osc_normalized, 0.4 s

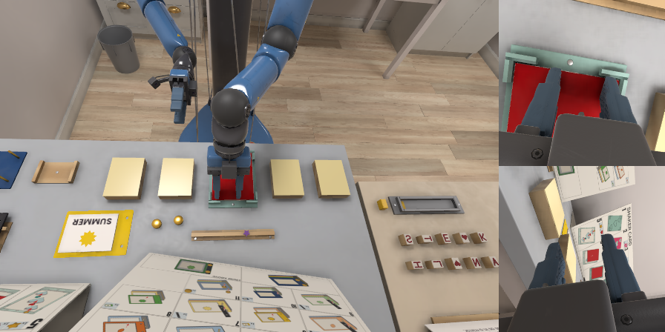R 420 -147 929, 100 0 0, 0 -1 100, 40. L 635 -11 891, 43 0 -90, 0 -100 1, 42. Base. Camera 869 -24 1459, -47 11 -87, 4 99 10

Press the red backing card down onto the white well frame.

[0.000, 0.000, 0.000, 0.000, 0.000, 0.000, 0.15, 0.005, 0.000, -0.053, 0.009, 0.005, 0.003, 0.10, -0.002, 0.000, 0.000]
